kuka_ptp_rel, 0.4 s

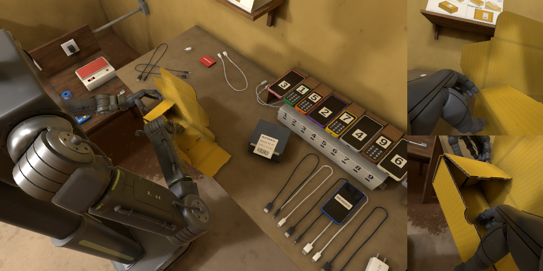R joints 25 34 -72 118 18 -68 39, 336 -29 872, -13 -6 -99, 79 60 -14, 81, tips 13 -6 103, 18 89 104, 4 90 105, -10 90 102, -23 88 86. L joints -29 26 -15 112 -11 4 78, 379 124 918, 46 -74 -49, -88 -30 -37, 43, tips 5 -14 103, 18 -70 106, 3 -70 106, -11 -70 102, -22 -68 93. Torso joints 851. Base. Camera 167 -533 1668, 29 46 -84, 77 -64 -9

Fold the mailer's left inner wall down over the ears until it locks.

R: GRIP(80.3)
L: PTP_REL {A1 2.32, A2 3.67, A3 -1.32, A4 -2.74, A5 -4.57, A6 9.92, A7 -5.16}
L: GRIP(54.5)
L: SET_thumb({thumb_x 6.8, thumb_y 4.0, thumb_z -0.5})
